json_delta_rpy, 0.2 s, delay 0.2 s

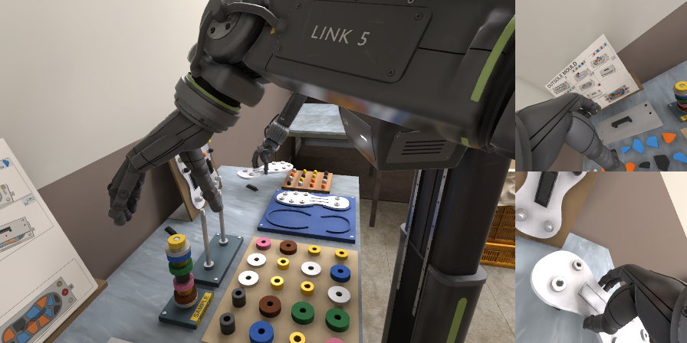R 304 -542 78, -1 -2 -100, 55 -83 1, 51, tips 13 8 105, 20 71 105, 5 72 105, -9 36 47, -18 35 43. L 431 299 397, 0 0 -100, -100 0 0, 81, tips 13 10 103, 18 -89 104, 3 -90 105, -11 -90 102, -24 -88 86. Base. Camera 338 612 572, -1 -92 -40, -100 3 -3

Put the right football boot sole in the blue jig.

{"right": {"position": {"x": -12.5, "y": 24.0, "z": 1.3}, "rotation": {"roll": -0.1, "pitch": 0.1, "yaw": 11.2}, "grip": 0.45}}
